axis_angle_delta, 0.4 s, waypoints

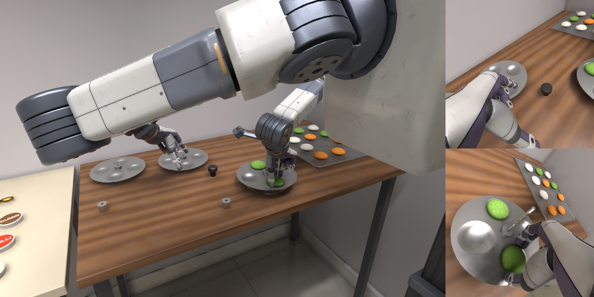R 375 19 55, 0 0 -100, 63 -77 1, 53, tips 15 12 124, 24 80 126, 7 80 126, -10 41 61, -22 40 55. L 549 255 103, -21 -40 -89, -89 47 0, 72, tips 15 12 123, 15 -106 124, 6 -43 74, -10 -41 66, -21 -39 59. Base. Camera -208 463 484, 83 -38 -42, -43 -90 -3

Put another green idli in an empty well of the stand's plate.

right position: 0.0 0.0 1.0; gripper: 6.6; thumb: 0.0 -0.6 0.0; index: 0.0 0.9 0.0; middle: 0.0 0.8 -0.1; ring: 0.0 -0.1 0.3; little: 0.0 -0.1 0.3
left position: 0.0 0.0 0.0; gripper: 7.2; thumb: 0.0 0.0 0.1; index: 0.0 0.0 0.0; middle: 0.0 0.0 0.1; little: 0.0 0.0 0.0
base: 0.0 0.0 0.0
